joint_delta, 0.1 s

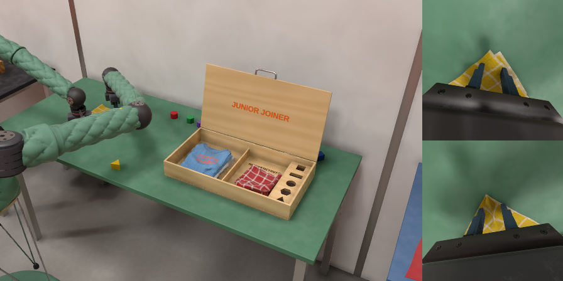R joints 81 16 -89 76 81 -86 -77, 889 55 15, 0 -1 -100, -68 -73 0, 36. L joints 103 30 -119 118 89 -65 131, 637 43 14, 0 0 -100, -73 69 0, 36. Torso joints 600. Base. Camera -533 -1412 1172, 70 43 -56, 52 -85 0

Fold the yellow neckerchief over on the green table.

R504503506505503496506520 L506503506502509494494514 B500500500
